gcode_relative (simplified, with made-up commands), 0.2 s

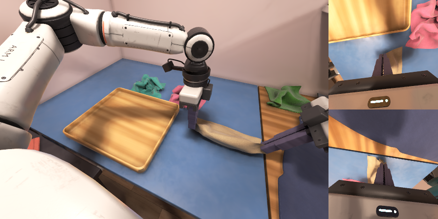R 489 -93 50, -3 40 -91, -99 -12 -2, 3. L 461 129 44, 3 -9 -100, 99 12 2, 3. Base. Head 32 42. Camera 141 44 398, 63 39 -67, 53 -85 0

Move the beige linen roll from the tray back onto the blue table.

T1 G91 G1 X-8.5 Y-1.3 Z-8.6 A0.2 B0.5 C0.0 S0.0
T2 G91 G1 X-8.0 Y-1.1 Z-7.4 A0.2 B0.6 C0.0 S0.0
